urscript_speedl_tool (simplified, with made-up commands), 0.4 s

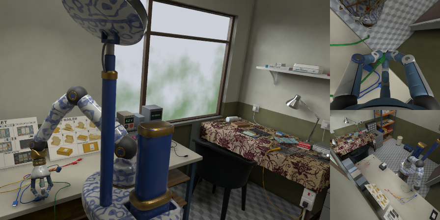R -528 764 1044, 23 91 -35, -49 -20 -85, 7, tips 0 -14 146, 8 4 145, -9 7 145. Base. Camera 818, 2 26 97, 100 -9 0

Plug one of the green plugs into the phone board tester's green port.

speedl(in_tool([0.001, -0.006, -0.016, -0.04, 0.01, 0.06]), a=5)
rq_move(255)
set_thumb([0.000, 0.000, 0.000])
set_index([0.003, 0.000, 0.000])
set_middle([0.001, -0.003, -0.002])
set_base([0.000, 0.000, 0.000])
